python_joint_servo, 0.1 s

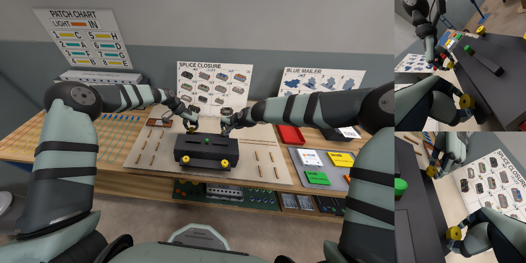R joints 133 14 31 102 18 -1 -29, 563 -80 102, 0 -1 -100, 90 44 -1, 12, tips 14 22 105, 12 57 105, 6 37 55, -8 34 50. L joints 122 17 29 77 -5 -46 -81, 566 82 103, 0 0 -100, -8 100 0, 12, tips 12 -23 104, 13 -58 105, 6 -37 56, -9 -34 50. Torso joints 676. Base. Head 6 49. Camera 133 9 586, 65 7 -75, 10 -99 0
right.servo_j([2.323, 0.240, 0.547, 1.772, 0.315, -0.020, -0.511])
right.gripper.move(0.012)
right.move_thumb(0.014, 0.022, 0.105)
right.move_index(0.012, 0.057, 0.105)
right.move_middle(0.006, 0.037, 0.055)
right.move_ring(-0.008, 0.034, 0.050)
left.servo_j([2.121, 0.299, 0.512, 1.337, -0.080, -0.796, -1.410])
left.gripper.move(0.012)
left.move_thumb(0.012, -0.023, 0.104)
left.move_index(0.013, -0.058, 0.105)
left.move_middle(0.006, -0.037, 0.056)
left.move_ring(-0.009, -0.034, 0.050)
torso.move(0.676)
base.move(0.000, 0.000, 0.000)
head.move(0.103, 0.851)

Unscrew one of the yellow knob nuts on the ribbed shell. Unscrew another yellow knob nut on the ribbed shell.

right.servo_j([2.271, 0.305, 0.485, 1.649, 0.065, -0.291, -0.947])
right.gripper.move(0.000)
right.move_thumb(0.013, 0.037, 0.101)
right.move_index(0.015, 0.042, 0.101)
right.move_middle(0.006, 0.037, 0.054)
right.move_ring(-0.008, 0.034, 0.049)
left.servo_j([2.225, 0.348, 0.534, 1.581, 0.076, -0.402, -1.113])
left.gripper.move(0.000)
left.move_thumb(0.013, -0.036, 0.100)
left.move_index(0.014, -0.044, 0.101)
left.move_middle(0.006, -0.037, 0.054)
left.move_ring(-0.009, -0.034, 0.049)
